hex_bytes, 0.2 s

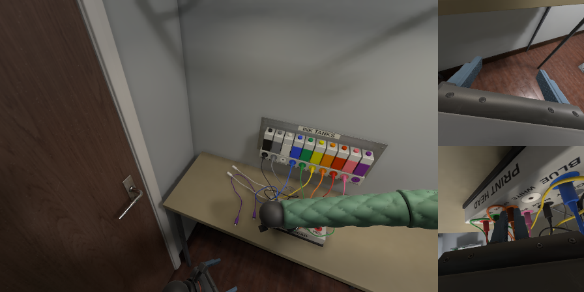R 296 752 443, 59 72 36, -52 1 85, 12. L 21 860 276, 74 50 45, 52 0 -85, 100. Base. Camera 1673, 0 65 76, 100 0 0

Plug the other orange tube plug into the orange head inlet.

7E78027E97FA7D9806FFF7FF7FC804800800800174800800800
